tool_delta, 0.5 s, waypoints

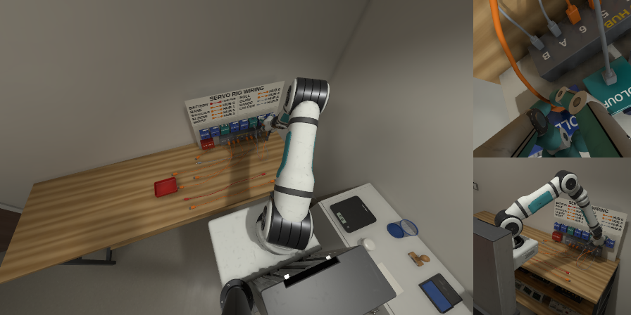R 195 789 801, -22 76 62, -25 -65 71, 38, tips 0 28 100, 9 -3 148, 16 22 108, -15 20 107, -9 -3 148. Camera 950, 0 83 56, 100 0 0

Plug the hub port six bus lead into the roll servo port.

R500501501500500500501t500500500i495502496m500500500r500500500l506500497
